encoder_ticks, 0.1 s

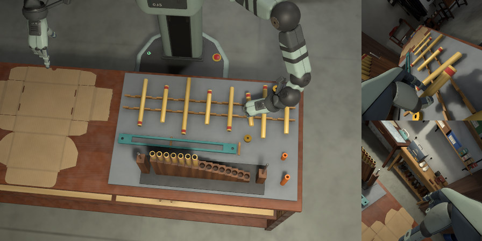R joints 165 16 33 55 78 -55 -65, 488 -277 534, 0 0 -100, 100 0 0, 60, tips 13 -11 103, 13 88 104, 5 37 63, -9 34 56. L joints 127 37 -17 86 -48 -47 -85, 456 332 78, -2 -12 -99, -19 97 -12, 6, tips 12 -25 104, 13 -51 106, 5 -37 57, -8 -34 51. Torso joints 676. Base. Camera 1064 211 1664, -33 -8 -94, -10 99 -5
3930,2232,2420,2670,2940,1428,1307,60,13,-11,103,13,88,104,5,37,63,-9,34,56,3493,2471,1849,3023,1498,1513,1083,6,12,-25,104,13,-51,106,5,-37,57,-8,-34,51,676,0,0,2048

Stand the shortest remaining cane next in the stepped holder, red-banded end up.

3930,2232,2420,2670,2939,1428,1307,60,13,-10,103,13,89,104,5,37,62,-9,34,56,3506,2542,1916,3028,1511,1545,1204,0,13,-34,102,14,-41,103,5,-37,55,-8,-34,49,676,0,0,2048
